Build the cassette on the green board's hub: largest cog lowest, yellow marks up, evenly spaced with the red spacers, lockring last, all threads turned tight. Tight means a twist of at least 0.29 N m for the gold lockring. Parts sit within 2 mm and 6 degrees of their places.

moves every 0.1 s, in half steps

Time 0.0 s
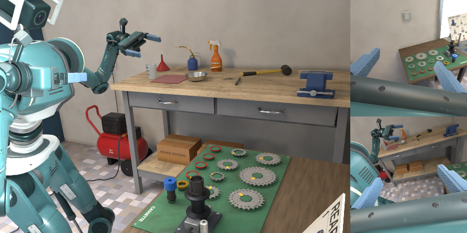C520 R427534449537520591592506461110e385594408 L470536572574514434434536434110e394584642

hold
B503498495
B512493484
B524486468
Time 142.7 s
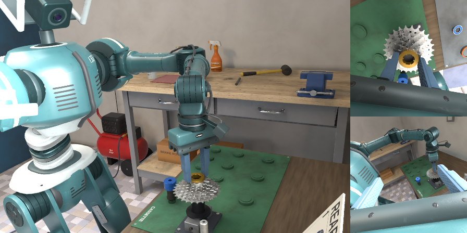C520 R427534392572520567567506426110e372594373 L504597420500600500414500450039e508539495

hold
L500500500500500500510
hold
L500500500500496500500
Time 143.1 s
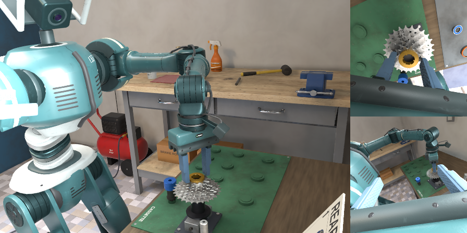C520 R427534392572520567567506426110e372594373 L504597420500600500413500450048e508539495

L500500500500472500500e500494500
L500500500500444500500
L500498500500416500500
L500500500499396502500e500496500
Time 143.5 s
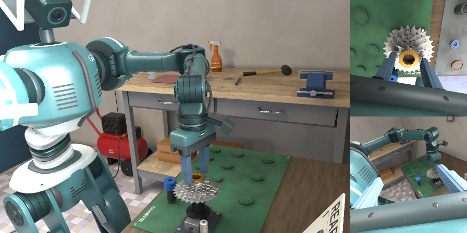C520 R427534392572520567567506426110e372594373 L505596420500600500439500420049e508539495

L500500500499388502500
L502500501500386500500
L500500500500386500500e500496500
L500500500500386500500
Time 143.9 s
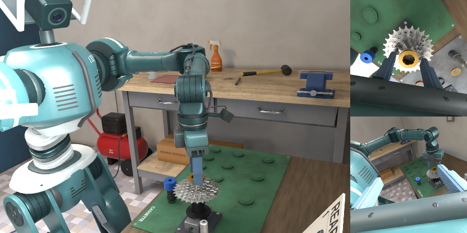C520 R427534392572520567567506426110e372594373 L505597420500600500520500402049e508538495

L500500500499386502500e500494500
L500500500499386502500
L500498500502386501500e498494499
L500500500502388501500
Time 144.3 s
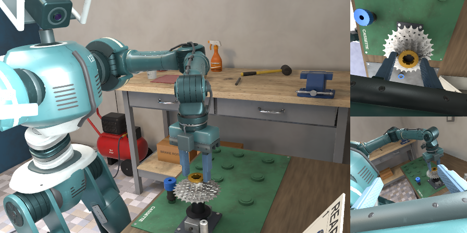C520 R427534392572520567567506426110e372594373 L505596420500600500588500452049e508537495

L500500500499386502500e500494500
L500500500499386502500
L500500500500388500500e499494502
L498502499500388500500
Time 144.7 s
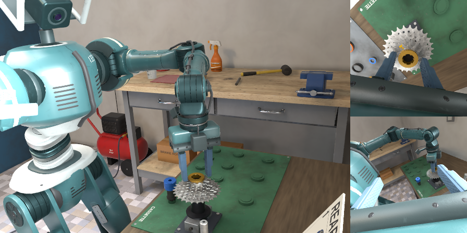C520 R427534392572520567567506426110e372594373 L505596420500600500594500535049e508536495

L500500500500386500500e498488499
L500498500499386502500
L500498500499386502500
L500500500499386502500
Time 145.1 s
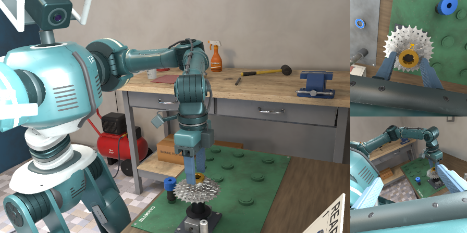C520 R427534392572520567567506426110e372594373 L505596420500600500534500594049e508534495

L500502500500386500500e498488499
L500502500500388500500
L500498500500388500500
L500500500499390502500
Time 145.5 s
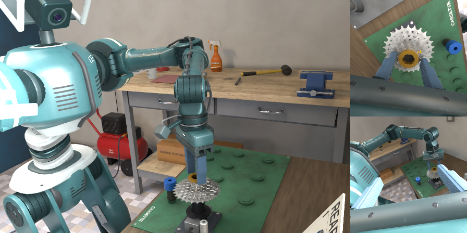C520 R427534392572520567567506426110e372594373 L505596420500600500452500587049e508533495

L500500500499406502500e499492498
L500500500500426500500
L500500500500458500500
hold
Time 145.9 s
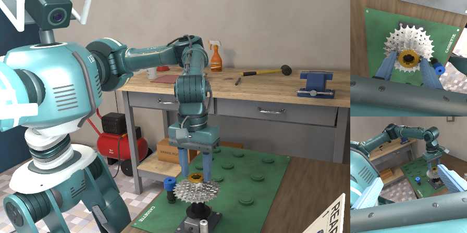C520 R427534392572520567567506426110e372594373 L504596420500600500413500549049e507531495

hold
hold
hold
L500500500501500498460
L500500500501500498460
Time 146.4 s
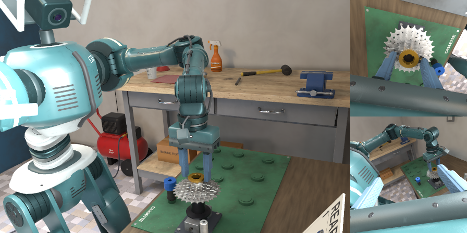C520 R427534392572520567567506426110e372594373 L505597420500600500413500549046e508532495

L500500500500500500460
L500500500500500500461
L500500500500504500500
L500500500500528500500
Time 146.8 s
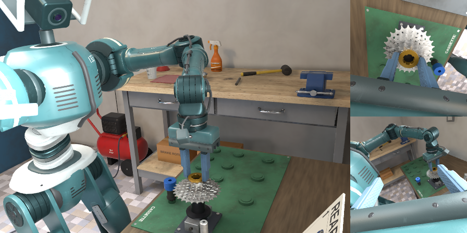C520 R427534392572520567567506426110e372594373 L505597420500600500413500550039e507531495

L500500500500556500500
L500500500500580500500e500500500
L500500500500598500500
L500500500501608498500
